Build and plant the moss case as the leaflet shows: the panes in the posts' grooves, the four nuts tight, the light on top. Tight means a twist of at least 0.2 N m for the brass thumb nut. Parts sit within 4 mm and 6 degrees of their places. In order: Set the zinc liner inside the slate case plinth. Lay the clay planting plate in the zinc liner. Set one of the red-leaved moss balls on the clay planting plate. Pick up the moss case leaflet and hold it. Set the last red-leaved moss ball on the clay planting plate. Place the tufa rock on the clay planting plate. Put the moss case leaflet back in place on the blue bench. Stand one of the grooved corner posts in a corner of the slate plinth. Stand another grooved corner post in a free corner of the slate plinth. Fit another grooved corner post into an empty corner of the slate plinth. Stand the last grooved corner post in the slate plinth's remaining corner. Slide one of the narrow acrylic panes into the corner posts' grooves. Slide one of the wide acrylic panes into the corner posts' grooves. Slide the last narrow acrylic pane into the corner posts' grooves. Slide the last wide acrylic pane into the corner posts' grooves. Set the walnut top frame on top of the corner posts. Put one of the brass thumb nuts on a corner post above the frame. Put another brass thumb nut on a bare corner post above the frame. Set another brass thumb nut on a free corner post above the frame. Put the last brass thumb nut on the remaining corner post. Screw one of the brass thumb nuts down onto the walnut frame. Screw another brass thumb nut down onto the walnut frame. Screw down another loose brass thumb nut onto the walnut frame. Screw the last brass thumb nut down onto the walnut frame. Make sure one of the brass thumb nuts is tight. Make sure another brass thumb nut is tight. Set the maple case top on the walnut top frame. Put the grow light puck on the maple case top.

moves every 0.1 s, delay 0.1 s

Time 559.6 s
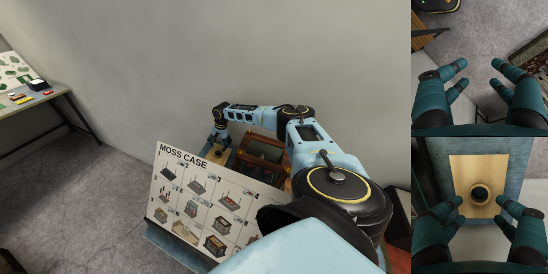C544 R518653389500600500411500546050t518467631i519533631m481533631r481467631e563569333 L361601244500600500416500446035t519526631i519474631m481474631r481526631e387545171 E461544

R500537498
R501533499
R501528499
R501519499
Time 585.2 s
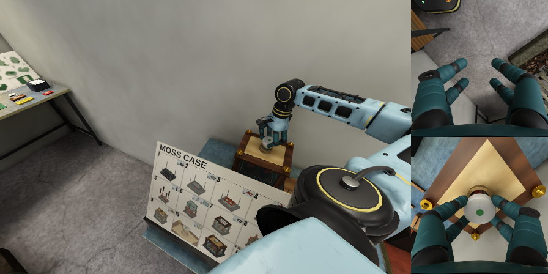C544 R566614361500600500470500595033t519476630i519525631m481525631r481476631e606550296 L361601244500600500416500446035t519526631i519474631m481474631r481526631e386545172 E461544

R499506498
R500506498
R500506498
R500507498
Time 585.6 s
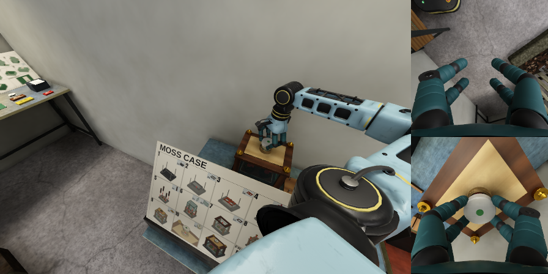C544 R566616361500600500469500595033t519476630i519525631m481525631r481476631e606550296 L361601244500600500416500446035t519526631i519474631m481474631r481526631e386545172 E461544

R500507499
R500507499
R501506499
R501506499
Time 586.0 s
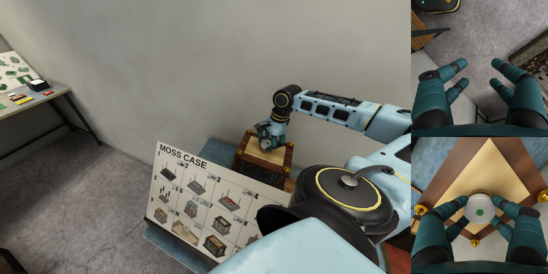C544 R566618360500600500469500595033t519476630i519525631m481525631r481476631e605550296 L361601244500600500416500446035t519526631i519474631m481474631r481526631e386545171 E461544

R500507499
R500506499
hold
hold
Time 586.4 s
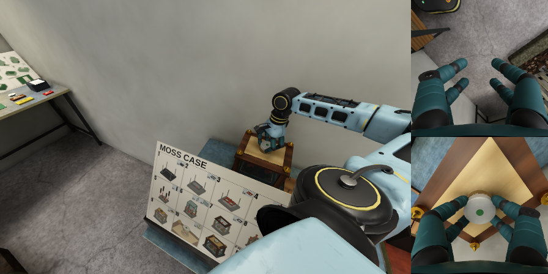C544 R566620361500600500469500595033t519476630i519525631m481525631r481476631e605550296 L361601244500600500416500446035t519526631i519474631m481474631r481526631e386545172 E461544

Ri500485496m500486496
Rt500508499i500486496m500487496
hold
Rt500506499i500489497m500489497r500511497
Rt500502499i500496499m500496499r500504499
Rt500499499i500501500m500501500r500499500
Rt500497500i500503500m500503500r500497500
Rt500495500i500505500m500505500r500495500
Rt500494500i500506500m500506500r500493500
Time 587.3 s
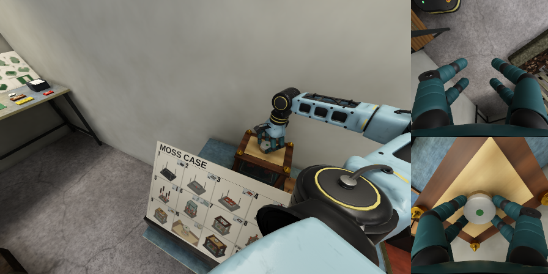C544 R566621361500600500469500595038t519473630i519528631m481527631r481474631e605550296 L361601244500600500416500446035t519526631i519474631m481474631r481526631e386545172 E461544

Ri500504500
Rt499498500r500497500
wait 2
R500488499e501502498
R498475498e502503496
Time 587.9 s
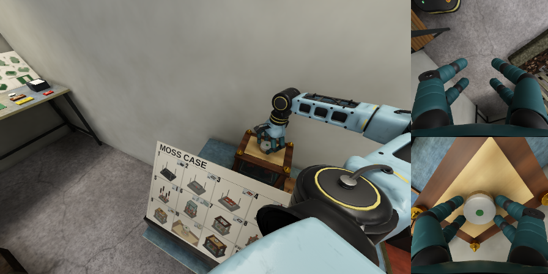C544 R566621361500600500469500595047t518468630i519532631m481532631r481468631e605550296 L361601244500600500416500446035t519526631i519474631m481474631r481526631e386545172 E461544

R488462495
R475456491
R456463485
R441473480
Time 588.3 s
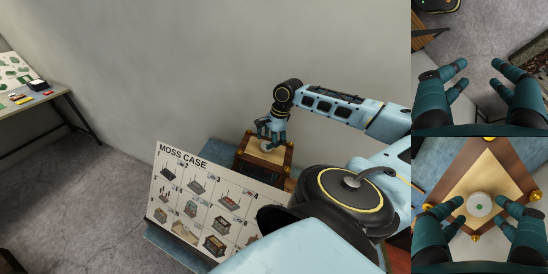C544 R562611360500600501469499595047t518468630i519532631m481532631r481468631e605551296 L361601244500600500416500446035t519526631i519474631m481474631r481526631e386545172 E461544

R430485476
R426491475
R424494474499500501500
R425494474
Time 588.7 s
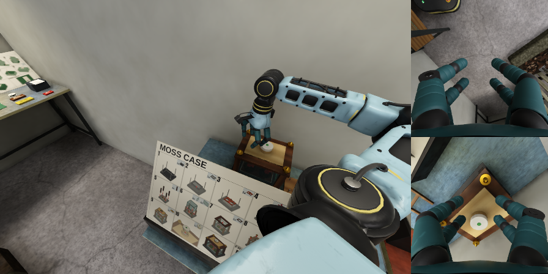C544 R542604353501600501469500595047t518468630i519532631m481532631r481468631e601551305 L361601244500600500416500446035t519526631i519474631m481474631r481526631e386545172 E461544

R427493474
R432491476
R444491480
R457492484e468501526 Le500499501
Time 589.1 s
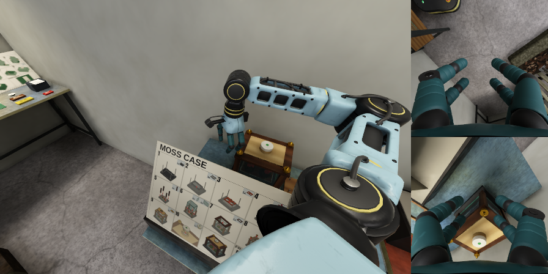C544 R518601345501600500469500595047t518468630i519532631m481532631r481468631e590554319 L361601244500600500416500446035t519526631i519474631m481474631r481526631e386545171 E461544

R475495490
R488497494
hold
hold
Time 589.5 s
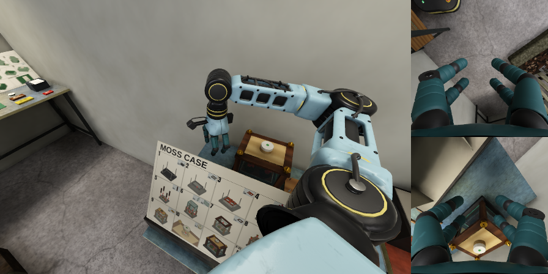C544 R507600342500600500469500595047t518468630i519532631m481532631r481468631e582554326 L361601244500600500416500446035t519526631i519474631m481474631r481526631e387545171 E461544

hold
hold
hold
hold
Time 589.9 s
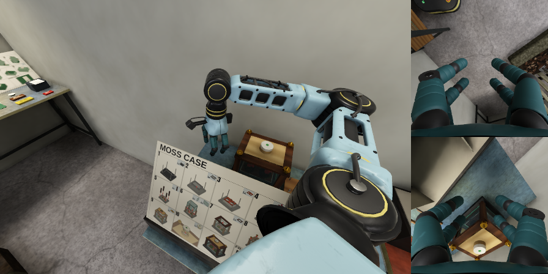C544 R507599341500600500469500595047t518468630i519532631m481532631r481468631e581554326 L361601244500600500416500446035t519526631i519474631m481474631r481526631e387545171 E461544

hold
hold
hold
hold
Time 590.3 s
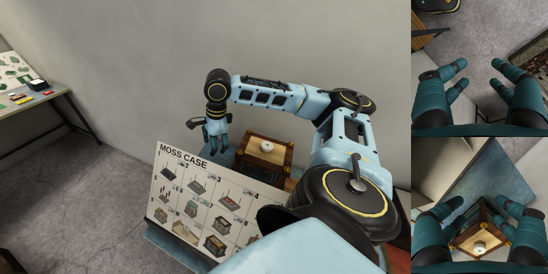C544 R507600341500600500469500595047t518468630i519532631m481532631r481468631e581554326 L361601244500600500416500446035t519526631i519474631m481474631r481526631e387545171 E461544

done
